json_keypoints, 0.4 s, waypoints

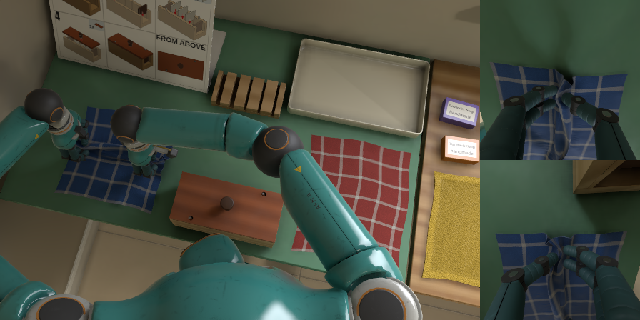R 426 171 39, 0 0 -100, -96 28 0, 7, tips 0 -11 144, 12 13 145, -12 12 146. L 475 341 37, 0 0 -100, 96 -27 0, 7, tips 0 11 144, 12 -12 146, -12 -14 145. Base. Camera 62 -33 1121, 31 -1 -95, -6 -100 -1
{"right": {"points": [425.7, 170.6, 158.8, 439.0, 167.3, 38.9, 413.0, 175.0, 38.8], "thumb": [0.0, -11.4, 143.9], "index": [11.5, 13.0, 145.3], "middle": [-11.5, 12.4, 145.6]}, "left": {"points": [474.9, 340.7, 157.0, 488.1, 337.1, 37.0, 462.2, 344.3, 37.0], "thumb": [0.0, 11.3, 143.7], "index": [11.5, -11.7, 145.5], "middle": [-11.5, -13.7, 145.4]}, "base": [0.0, 0.0, 0.000]}

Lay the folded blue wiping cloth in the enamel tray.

{"right": {"points": [425.7, 170.6, 158.5, 447.7, 164.7, 38.5, 404.1, 177.6, 38.5], "thumb": [0.0, -21.9, 145.2], "index": [11.5, 20.7, 146.5], "middle": [-11.5, 20.7, 146.4]}, "left": {"points": [474.8, 340.7, 156.3, 496.7, 334.8, 36.3, 453.4, 346.7, 36.2], "thumb": [0.0, 22.1, 145.9], "index": [11.5, -20.8, 147.1], "middle": [-11.5, -20.6, 147.0]}, "base": [0.0, -0.1, 0.000]}
